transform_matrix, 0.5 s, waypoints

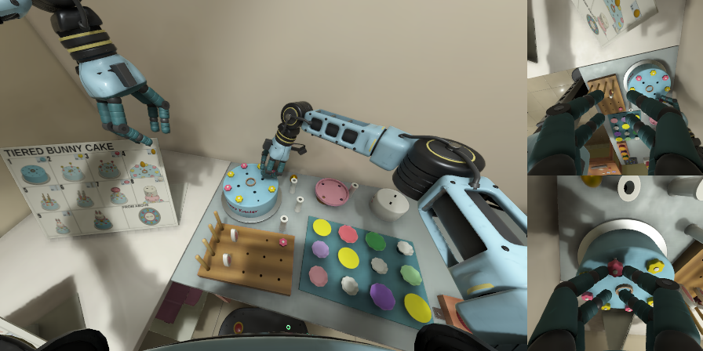R 555 -20 123, -4 34 -94, -99 -12 0, 16, tips 18 -16 131, 19 17 130, -19 13 129, -19 -12 129. L 443 233 362, -8 -16 -98, 89 -46 0, 29, tips 19 23 131, 19 -22 131, -19 -22 131, -19 23 131. Base. Camera 132 0 578, 66 -1 -75, -1 -100 0
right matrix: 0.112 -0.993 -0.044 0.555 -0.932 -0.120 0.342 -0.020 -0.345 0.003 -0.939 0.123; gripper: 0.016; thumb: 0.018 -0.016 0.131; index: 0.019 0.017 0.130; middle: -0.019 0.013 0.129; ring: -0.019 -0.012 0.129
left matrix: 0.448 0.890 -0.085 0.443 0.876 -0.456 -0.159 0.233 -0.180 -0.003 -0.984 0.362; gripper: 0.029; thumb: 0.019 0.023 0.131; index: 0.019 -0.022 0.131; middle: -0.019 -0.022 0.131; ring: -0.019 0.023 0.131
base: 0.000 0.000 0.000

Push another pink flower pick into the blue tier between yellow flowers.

right matrix: 0.103 -0.994 -0.042 0.556 -0.933 -0.111 0.342 -0.020 -0.344 0.004 -0.939 0.122; gripper: 0.019; thumb: 0.018 -0.018 0.131; index: 0.019 0.019 0.130; middle: -0.019 0.015 0.129; ring: -0.019 -0.015 0.129
left matrix: 0.448 0.890 -0.085 0.443 0.876 -0.456 -0.159 0.232 -0.181 -0.003 -0.984 0.362; index: 0.019 -0.023 0.132; middle: -0.019 -0.023 0.132
